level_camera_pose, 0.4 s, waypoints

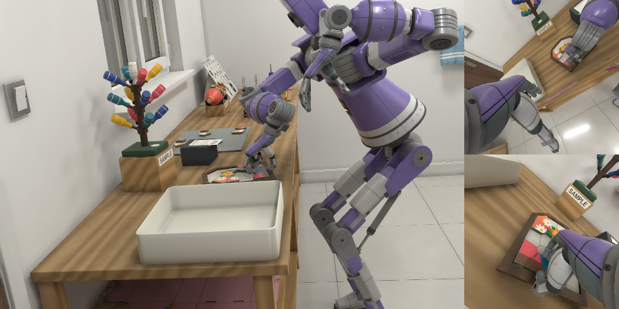R 42 545 1665, 10 100 0, -100 10 0, 19, tips 16 23 107, 17 69 109, 6 45 63, -10 43 56. L 240 276 1454, 29 94 -15, 95 -30 -3, 96, tips 15 12 123, 21 -106 124, 4 -106 125, -12 -107 122. Base. Camera 560, -3 27 96, 99 11 0
R510636666510600500400510500019t500500500i500500500m500500500r500500500 L560569614529594485595470497096t500500500i500500500m500500500r500500500 B500500500

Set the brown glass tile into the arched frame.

R510636666510600500400510500022t501498500i500502500
